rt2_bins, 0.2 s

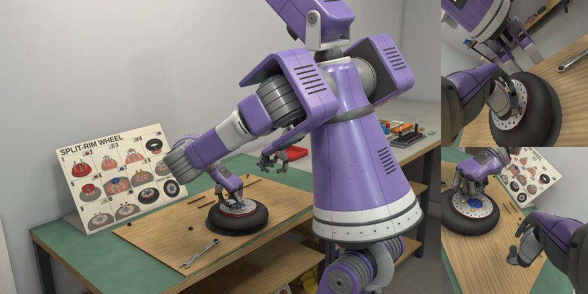R 356 -176 122, 0 0 -100, 87 50 0, 12, tips 18 27 106, 17 66 108, 6 43 74, -10 40 66. L 356 34 67, 0 -13 -99, 98 19 -2, 5, tips 17 -32 106, 20 -59 108, 7 -45 64, -10 -43 57. Base. Camera -591 967 709, 69 -65 -31, -70 -71 -5

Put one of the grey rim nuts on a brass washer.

0 128 128 128 128 128 128 222 128 128 128 128 128 128 128 128 128 128 128 128 129 128 128 128 138 208 234 128 128 128 128 127 128 128 128 128 128 128 128 128 128 128
